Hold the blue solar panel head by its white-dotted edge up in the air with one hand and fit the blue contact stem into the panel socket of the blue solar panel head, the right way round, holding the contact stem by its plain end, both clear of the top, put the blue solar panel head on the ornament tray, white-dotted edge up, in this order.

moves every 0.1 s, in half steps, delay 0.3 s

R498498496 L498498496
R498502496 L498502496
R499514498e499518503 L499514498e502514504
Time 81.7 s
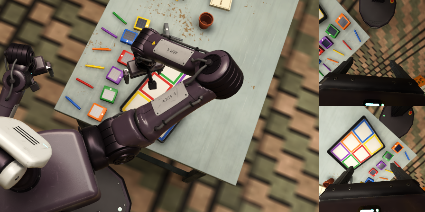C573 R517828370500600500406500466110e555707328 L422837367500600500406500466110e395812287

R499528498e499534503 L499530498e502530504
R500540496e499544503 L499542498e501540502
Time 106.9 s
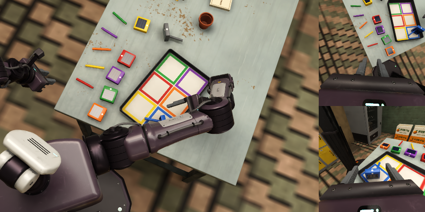C573 R547861341413544479477499597082e568771320 L436835369539589524563494422030e346755315

hold
hold
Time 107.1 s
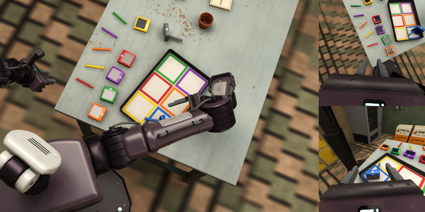C573 R547858341413544479476500597082e568767321 L436835369539589524563494422030e346755315

hold
hold
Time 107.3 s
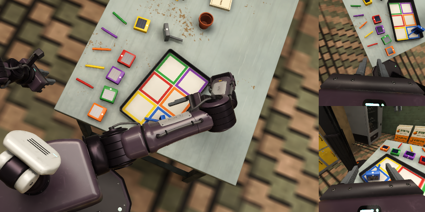C573 R547857341412543479476500597082e568765321 L436835368539589524563494422030e346755315

hold
R495498494
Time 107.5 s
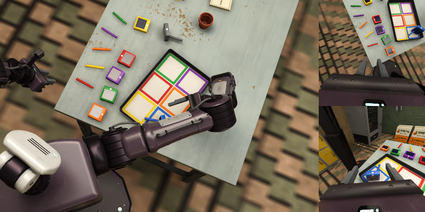C573 R547857341412543479476500597082e568765321 L436835369539589524563494422030e346755315

hold
hold
hold
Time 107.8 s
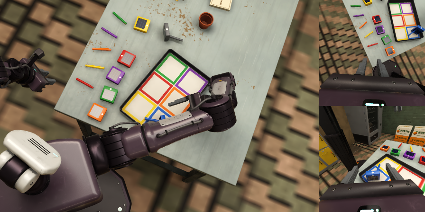C573 R547857341412543479476500597082e568765321 L436835369539589524563494422030e346755315

hold
hold
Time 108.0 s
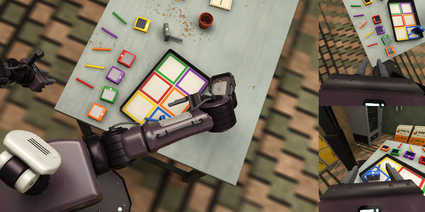C573 R547857341412543479476500597082e568765320 L436835368539589524563494422030e346755315

hold
hold
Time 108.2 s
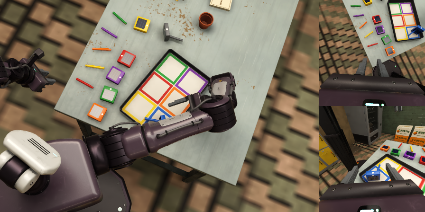C573 R547857341412543479476500597082e568765320 L436835369539589524563494422030e346755315

hold
hold
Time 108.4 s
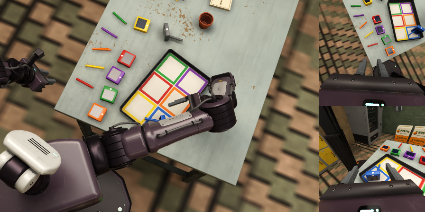C573 R547857341412543479476500597082e568765320 L436835369539589524563494422030e346755315

hold
hold
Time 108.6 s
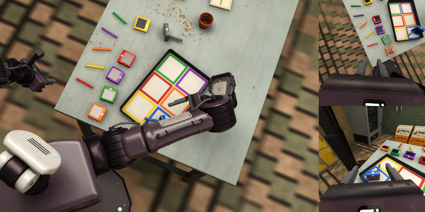C573 R547857341412543479476500597082e568765320 L436835369539589524563494422030e346755315

hold
hold
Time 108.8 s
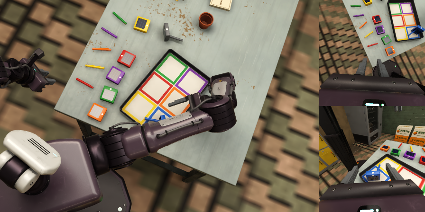C573 R547857341412543479476500597082e568765320 L436835369539589524563494422030e346755315

done
